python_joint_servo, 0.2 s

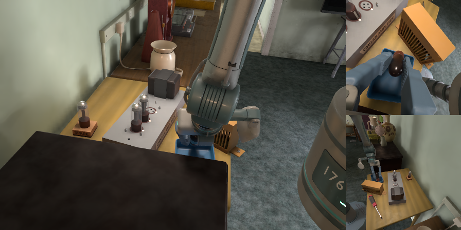R joints 18 47 125 -69 38 -18, 357 -255 69, -29 -51 -81, -91 42 6, 28. Torso joints 265. Base. Camera 672 227 519, -36 -75 -56, -92 39 7
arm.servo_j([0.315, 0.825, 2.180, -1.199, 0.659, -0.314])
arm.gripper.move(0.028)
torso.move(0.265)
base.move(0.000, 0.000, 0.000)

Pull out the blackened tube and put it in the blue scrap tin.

arm.servo_j([0.325, 0.852, 2.170, -1.215, 0.627, -0.302])
arm.gripper.move(0.026)
